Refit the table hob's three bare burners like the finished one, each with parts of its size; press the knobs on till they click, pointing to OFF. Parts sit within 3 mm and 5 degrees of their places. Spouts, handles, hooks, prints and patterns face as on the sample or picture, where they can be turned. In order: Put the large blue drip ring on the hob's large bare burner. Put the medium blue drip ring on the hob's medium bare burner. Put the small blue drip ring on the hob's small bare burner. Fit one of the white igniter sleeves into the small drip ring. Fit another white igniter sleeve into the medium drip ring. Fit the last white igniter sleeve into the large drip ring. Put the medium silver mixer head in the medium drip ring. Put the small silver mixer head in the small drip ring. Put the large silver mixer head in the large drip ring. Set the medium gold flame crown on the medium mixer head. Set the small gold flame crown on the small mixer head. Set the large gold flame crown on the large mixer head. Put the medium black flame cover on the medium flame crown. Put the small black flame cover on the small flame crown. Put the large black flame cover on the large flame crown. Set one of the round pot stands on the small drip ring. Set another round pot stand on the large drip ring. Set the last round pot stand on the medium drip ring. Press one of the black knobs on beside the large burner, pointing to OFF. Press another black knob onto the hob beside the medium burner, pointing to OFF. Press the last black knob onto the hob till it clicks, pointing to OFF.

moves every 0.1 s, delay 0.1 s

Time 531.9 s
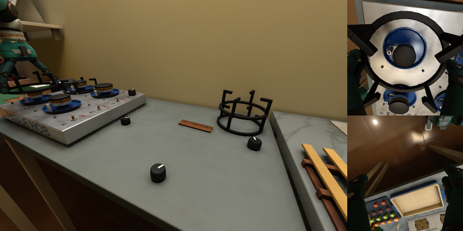C526 R599489173500600500430500571126t500425646i512574647m488574647e580465108 L365528379499600499538501593126t500579643i512421643m488421643e389446312 E545526

L498514500
L498518500
L499517500
L499513499
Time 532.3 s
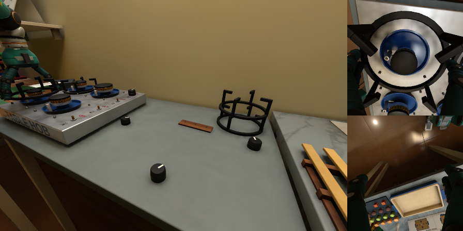C526 R599489173500600500430500571126t500425646i512574647m488574647e580465108 L365535379499600499537502593126t500579643i512421643m488421643e390448314 E545526

L499510500
L499507500
L501506500
L500504500
